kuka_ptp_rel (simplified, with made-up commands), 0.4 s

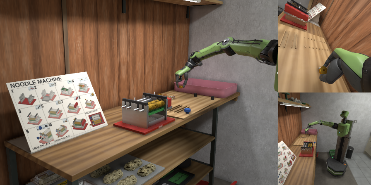R joints -51 100 37 56 95, 368 -719 103, 3 0 -100, 99 11 3, 13, tips 15 27 124, 15 66 125, 7 45 63, -10 43 56. Torso joints 627. Base. Camera 912 1072 469, -14 -97 -22, -99 14 0

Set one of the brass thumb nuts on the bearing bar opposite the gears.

PTP_REL {A1 23.91, A2 -13.96, A3 12.34, A4 -19.87, A5 -15.61}
GRIP(0.0)
